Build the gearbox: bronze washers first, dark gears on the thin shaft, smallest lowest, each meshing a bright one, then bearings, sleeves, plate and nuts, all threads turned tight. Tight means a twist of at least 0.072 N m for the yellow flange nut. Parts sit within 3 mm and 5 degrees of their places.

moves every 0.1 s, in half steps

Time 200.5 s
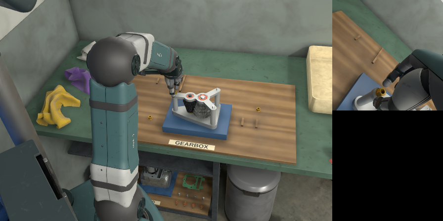C542 R494695489500600500528500596013t515528624i515567626m506544574e468595389

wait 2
R502500498
R516500493500504500500
R528500494500506500500
R517500515
R496500536500498500500
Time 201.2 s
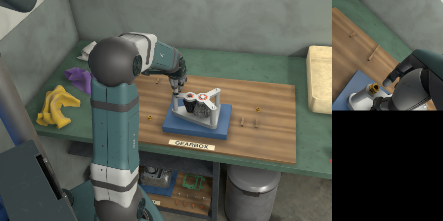C542 R497695490500600500530500595013t515528624i515567626m506544574e469595390

R472500528500492500500
R460500506500490500500
R461500480t506505500
R476500461t506507500
R505498454500504500500t502503500
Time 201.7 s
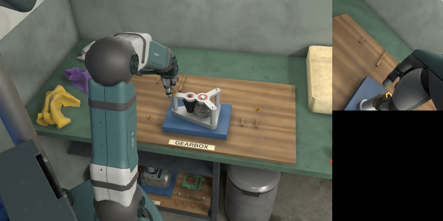C542 R490695489500600500525500597013t515527624i515567626m506544574e468594388

R528498466500508500500t500501500
R540502496500510500500t499499500
R543502518i499492499
R522500539i500493499
R497500546500496500500i500498500
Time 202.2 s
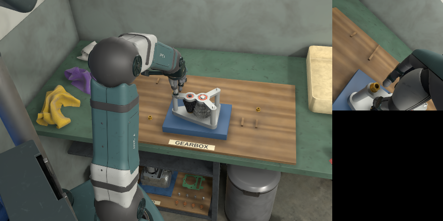C542 R497695490500600500530500595012t515528624i515566626m506544574e469595390

R474500529500492500500
R460500506500492500500i500501500
R461500480500494500500t506505500
R476500461t507507500
R505500454500504500500t502503500
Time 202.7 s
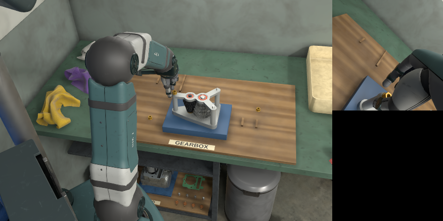C542 R490695489500600500525500597013t515527625i515566625m506544574e468594388

R528500466500508500500t500500499
R540502496500510500500t499499500
R543502516t499499500i499493499
R522500537i499493499
R497500548500496500500i500498500
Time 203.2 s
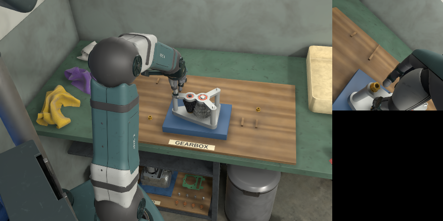C542 R497695488500600500530500595013t515527625i515567626m506544574e469595390

R474500531500492500500
R462500506500492500500i500501500
R461500478500494500500t506506500
R476500461t507507499
R505500454500504500500t502503499
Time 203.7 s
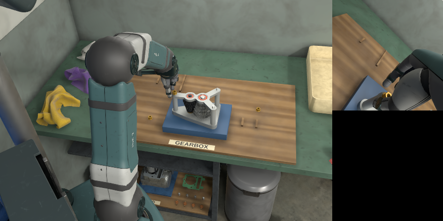C542 R490695489500600500525500597013t515527625i515566626m506544574e468594388

R528500466500508500500
R540502494500510500500t499499500
R543502516i500492498
R522500539i500493499
R497500548500496500500i500498500
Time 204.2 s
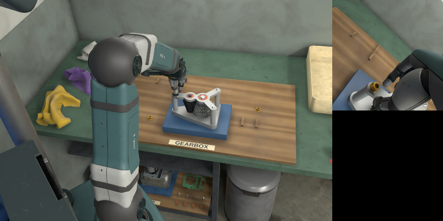C542 R497695489500600500530500595012t516528624i515566625m506544574e469595390

R474500531500492500500i500501500
R460500506500492500500t501502500i500501500
R461500480500494500500t506505500
R476500461t506507499
R505500454500504500500t502503499
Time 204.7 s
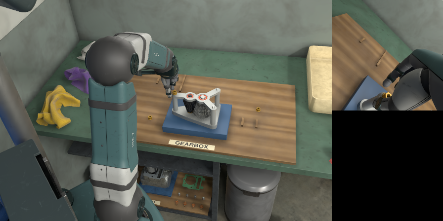C542 R490695489500600500525500597013t516527624i515566625m506544574e468594388

R528500466500508500500t500501500
R540502494500510500500
R543502512500508500500i500493499
R529500516t499499500i500494499
R512500509500502500500i500498500
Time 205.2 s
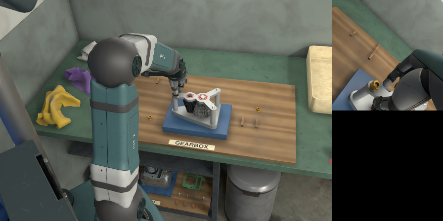C542 R497695488500600500531500595013t516528624i515566625m506544574e469595389

Ri499500500
Ri500501500
R500500504
R495500522500498500500
R488500537500494500500
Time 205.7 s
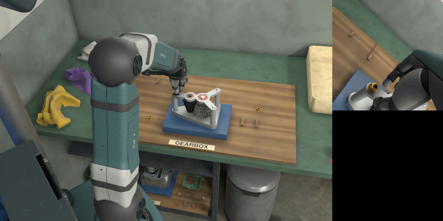C542 R497695489500600501531499595013t515527624i515566625m506544574e469595390

R472502530498492500500
R460500508500492500500
R459500482502494500500t506505500
R474500462t508507500
R501500454500504500500t503504500
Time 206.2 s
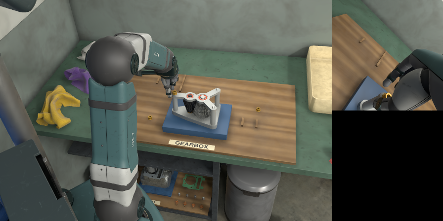C542 R490695489500600500525499597013t515527624i515566625m506544574e468594389

R524498463500508500500t500501500
R539500490498508500500t499499500
R543502512498508500500i499493499
R528502536i499492499
R503500546500498500500i500497500
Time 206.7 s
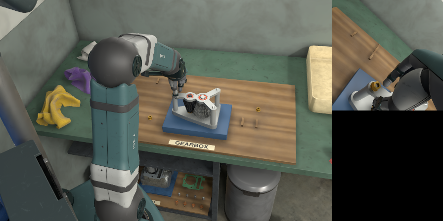C542 R497695489500600500531500595013t516527625i515566625m506544574e469595390

R478500535500492500500i500499500
R463500512500490500500i500501500
R461500486t505504500
R470500466t507507499
R495500454500502500500
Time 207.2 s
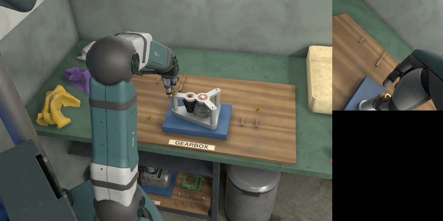C542 R490696490500600500526500597014t515526625i515566625m506544574e468595389

R518498459500506500500t500501500
R535500486500508500500
R546502507498508500500i500494499
R532502530i500492499
R509500547500500500500
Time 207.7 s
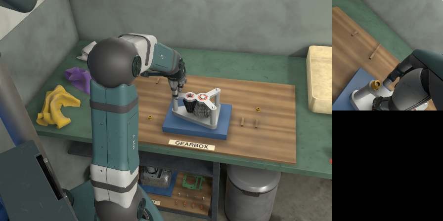C542 R497695488500600500530500595013t515527625i515567625m506544574e469595389

R484500539500494500500i500499500
R467500518500492500500
R460500492502492500500i500501500
R466500470t507506499
R488500455500500500500t505506499
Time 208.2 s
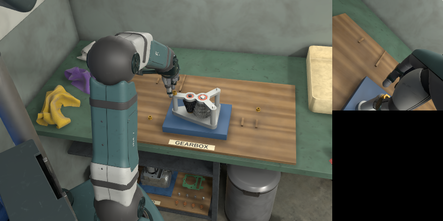C542 R491696491500600500525500597015t514525625i515566625m506544574e468595390

R514498457500506500500t501502500
R533500480500508500500t499500500
R544502502500510500500t499499500
R537502526i499492499
R516500545500500500500i500496499
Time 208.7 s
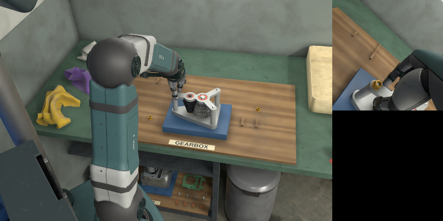C542 R497695488500600501531499595013t515528624i515567626m506544574e469595389

R490502541498494500500i500499500
R469500524500492500500
R460498496502492500500
R461500474502494500500t508505500
R484500459500500500500t506507500
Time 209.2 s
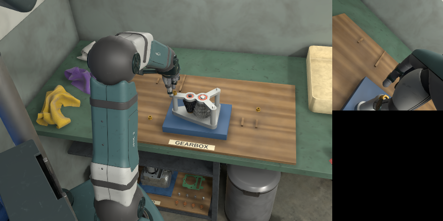C542 R490696491500600500525500597015t514526624i515566626m506544574e468595390

R509500454500504500500t502502500
R530500474500508500500t499500500
R542502496498510500500
R539502520i500492498
R522500541
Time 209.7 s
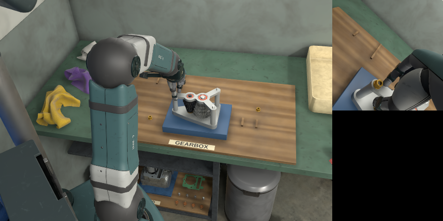C542 R496696486500600500530500595014t515527624i515568626m506544574e469595388

R494500544500496500500i500499500
R472500530500492500500
R462500502502492500500
R459500484502494500500t507504500
R473500482500496500500t508507499
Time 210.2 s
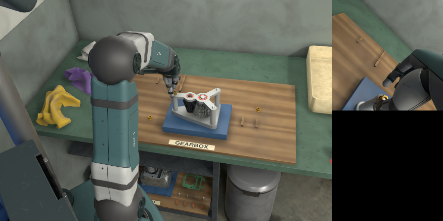C542 R491696492500600500526500597015t514525625i515566626m506544574e468595391

R490500491500498500500t503503500
R498500498t500501500
hold
R500498496
R505500478500502500500
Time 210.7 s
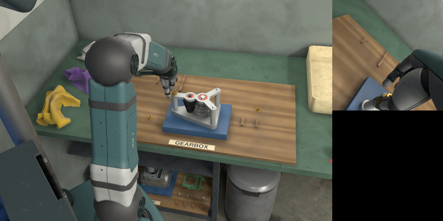C542 R489696490500600500525500597012t516528624i515566626m506544574e468595390

R512500463500504500500
R528498470500508500500
R540500492500510500500
R543502516
R528500538i500493498
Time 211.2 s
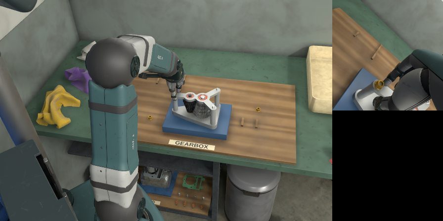C542 R496696487500600501530499595013t516528624i515568626m506544574e469594388

R499500546500498500500i500498499
R476502535500494500500
R463500508500492500500t501501500i500501501
R459500486500492500500t506504500
R474500464t508507499
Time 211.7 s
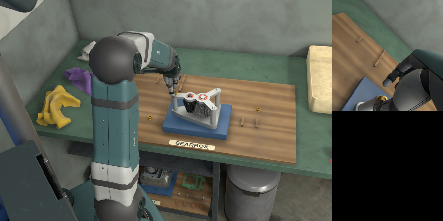C542 R491696492500600500525500597016t513524625i516566626m506544574e468595391

R497500452500502500500
R522500463500508500500t500501500
R537500486500510500500
R543502512i499494498
R532502532i499493498
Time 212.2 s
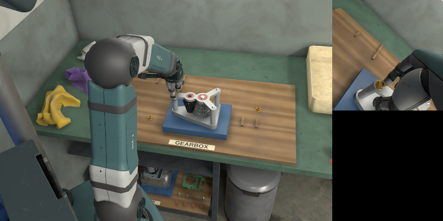C542 R495696486500600500530500595014t515528625i516568626m506544574e469594388

R506502544500498500500
R482500539500494500500i499500500
R465498514500492500500i500501501
R458500492502492500500
R468500468t508507499
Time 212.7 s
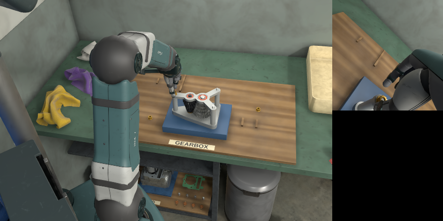C542 R491696492500600500525500597017t512524625i515567626m506544574e469596392

R491500453500502500500
R518498459500508502500t501501500
R535500480500510502500
R542502506498508500500t499499500i500495498
R536502528i500492498
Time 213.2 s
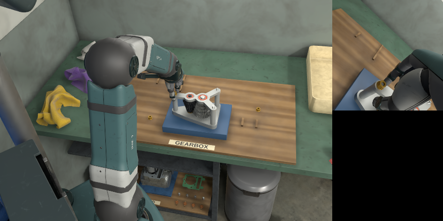C542 R495696486500600500530500595014t516528625i515569626m506544574e468594387

R512500545500498500500i500496499
R488500543500494500500i500499500
R469498518500492500500i500501500
R458498496502492500500
R466500472t507507500
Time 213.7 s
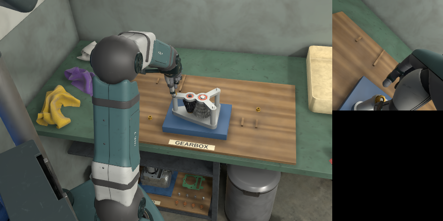C542 R492696492500600500526500597018t512523625i516566625m506544574e469596392

R484500455500500500500t505507499
R512498457500506500500t501502500
R532500474500508500500
R542502502498508500500t499499500i499497500
R541502522498506502500i499492499
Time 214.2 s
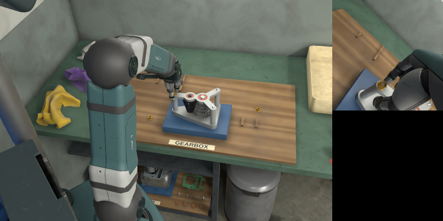C542 R494696486500600500529500596014t516528624i515570626m506544574e468594387

R518500541500502500500
R491500546500496500500i500499500
R470500526500492500500
R460498502500492500500
R463500476502494500500t507506500
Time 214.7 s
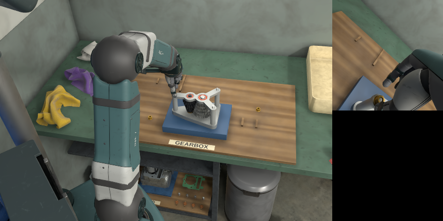C542 R492696493500600499526501597018t510522625i515566625m506544574e469596392

R478500459t507507500
R507500454500504500500t502502500
R530498470500508500500
R540500496498510500500t499499500
R543502514498508500500i499493499
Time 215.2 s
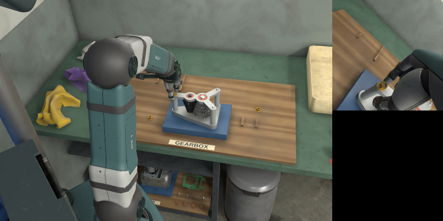C542 R494696486500600500529500596015t516528624i515571626m506544574e468594387

R529500516i500494499
R512500509500502500500i500498500
hold
Ri500501500
R500502500500498498500
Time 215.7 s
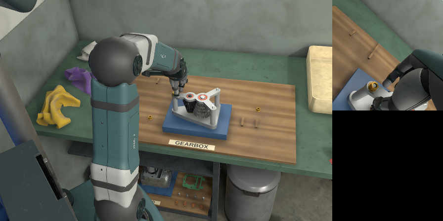C542 R498696488500600500531500595013t515527624i515566626m506544574e469595389

R492500504498488492500
R482498505497476486500
R476500507499470482500
R478500505501472482500
R484500503501482488500
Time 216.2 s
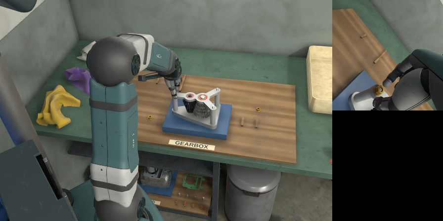C542 R494696489512599500512498599013t515527624i515566625m506544574e468595389

R494500502
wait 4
R498500500
hold
hold
hold
Rt500505500i500495500
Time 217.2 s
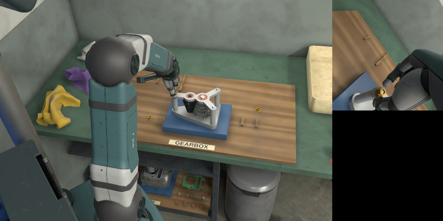C542 R493696489514599501509498600013t515527624i515566625m506544574e468595389

hold
Rt500505500i500495500
Rt500505500i501494500
Rt500504500i501494500
Rt500505500i501494500
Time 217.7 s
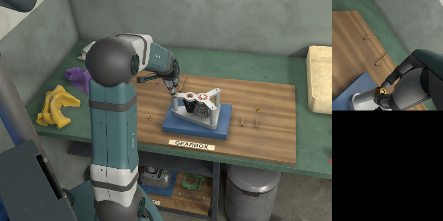C542 R493696489514599501509498600004t515533625i516560626m506544574e468595389

Rt500506498i501494498
Rt502518493i503482492m500500498
Rt503529487i505471485m500500497
Rt504532485i506469483
R500500498502506504500t504532485m500500497
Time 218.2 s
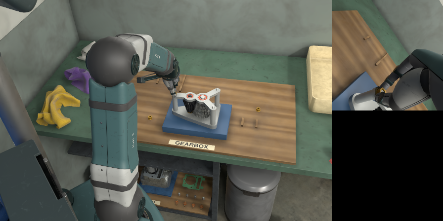C542 R493696489514599501509498600000t515536624i517557625m506544572e468595389

R502500498503516512500m500500497
R502502498503524518500m500500497
R504504498503526520500m500500497
R504504498505526518500
R504504498505526518500m500500497
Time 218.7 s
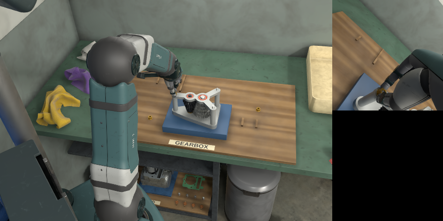C542 R493696489500600503529497596000t513536624i516557625m506544568e468595389

R504504496505528518500
R506504496507528518500
R504504496509526519500t510532485i506470484m500500497
R504504496509526519500
R504504496507520514500
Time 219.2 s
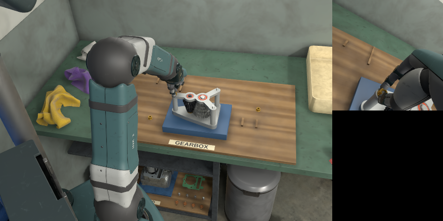C542 R493696489485598512551497586000t510536624i517556625m506545564e469594388

hold
R504504496500504502500
Rt513531485m500501499
R502504498
R502502498t507517494i502484493
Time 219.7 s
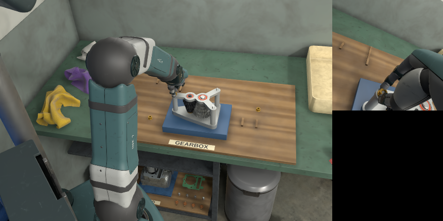C542 R493696489483597514555498583000t510536623i517557625m506545562e469594388

R502498498496500502500t499500500i500499500m500499501
Rt500498500i500502500
R504498498t500496500i500504500
R502498498498500500500t502491500i499509500m500500502
Rt504491500i499510499m500499505
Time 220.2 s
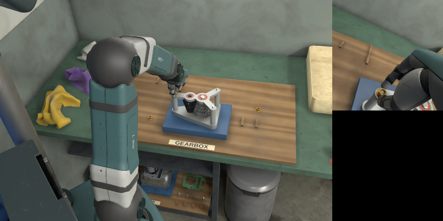C542 R493696489482598512555500583007t510532624i516562625m506544564e469594388

Rt504494501i499506500m500499504
Rt503498501m500499507
Rt502500500m500500506
R500490500i500499500
R498476500
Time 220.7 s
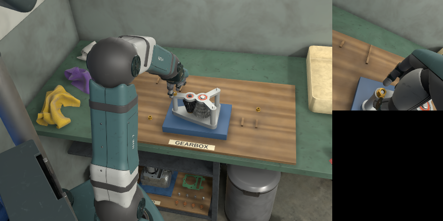C542 R493695489482598512555500583015t514526624i515568625m506543572e469594388

R482480499500496500500t501500500m500500502
R456506500500488498500
R436540500498482496500
R430570502498480496500
R430586502498480498500
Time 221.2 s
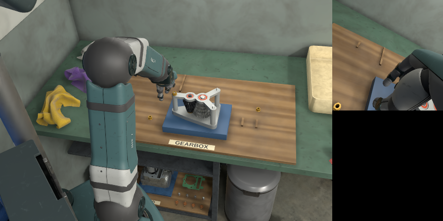C542 R482700489483598509545500589014t515526624i515568625m506543574e467595389

R430590500498480498500
R438578501500484498500
R452560499500488498500
R468538500500492500500
R484516499500496500500
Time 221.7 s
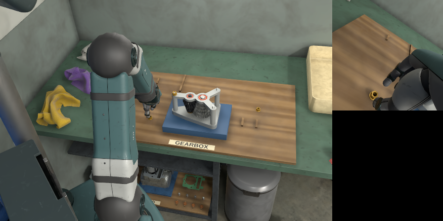C542 R469718489484598506533500594014t515526624i515568625m506543574e465599401

R494502500
hold
hold
R502504506
R503510510
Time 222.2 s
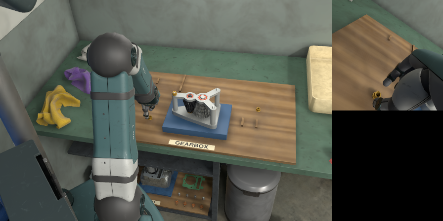C542 R469719490484598506533500594014t515526624i515568625m506543574e465600402

R504518508
R502520504
R500520500
R500520500
R500516500
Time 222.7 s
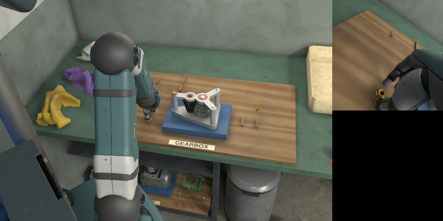C542 R469724490484598506533500594014t515526624i515568625m506543574e466602407

hold
R500504500
hold
hold
Rt500504499i500495499m500500499
Rt501507498i501492498m500500497
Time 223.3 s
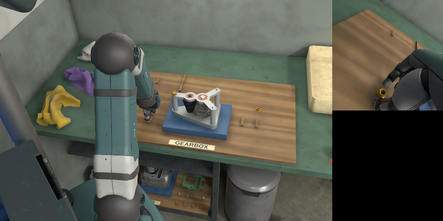C542 R469725490484598506533500594012t515527624i516566625m507543574e466603407

R502500500t501507499
R502494500t500505499m500500497
R500486498t500503500m500500497
R500482498t500501500m500500497
R500478500t499499502i499502502m500500504
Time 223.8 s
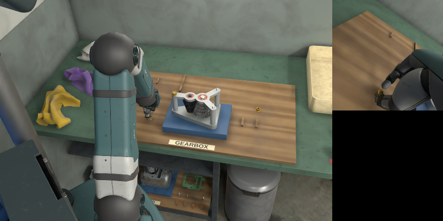C542 R469722490484598506533500594003t516533623i516560623m507543569e466602406

R504468500t499500502
R508454496500502500500t499501501i499501501
R525436489500506500500t500505500i500496500
R535432486500508500500t500506500
R525458489500506500500i500496500
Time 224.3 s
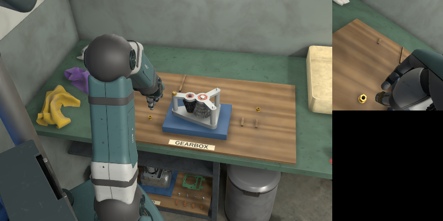C542 R474708488484598507537499593000t515537624i516559625m507543574e466597395

R510486497t500504500i500496500
Rt500505500i500496500
Ri501496500
Ri501496500
R492514502500498500500t500486500i499511500
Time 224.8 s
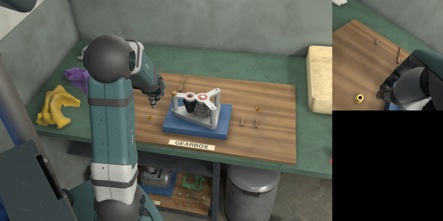C542 R474708488484598507537500593000t515541625i517555626m507543574e466596394

R480536503500496500500t500485500i499512500
R474550503500494500500
R474548503500494500500
R482534501
R492516500500498500500
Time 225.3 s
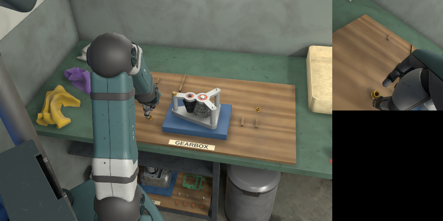C542 R469719489484598506533500594013t515527625i516567626m507543574e465599401

hold
hold
R500504506
R501510512
R501516510
